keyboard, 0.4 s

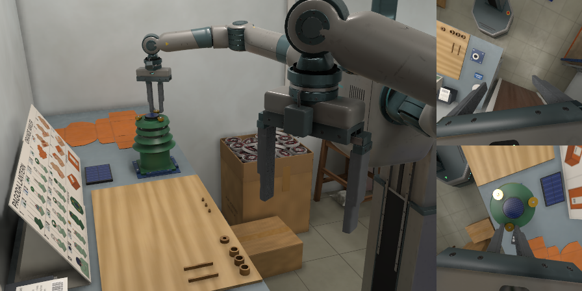R -257 540 1728, 0 100 0, -99 0 16, 28. L 121 331 577, 0 100 0, 75 0 -66, 128. Base. Camera 770, -1 38 93, 100 2 0

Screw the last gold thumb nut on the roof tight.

R> a3 s1 q37
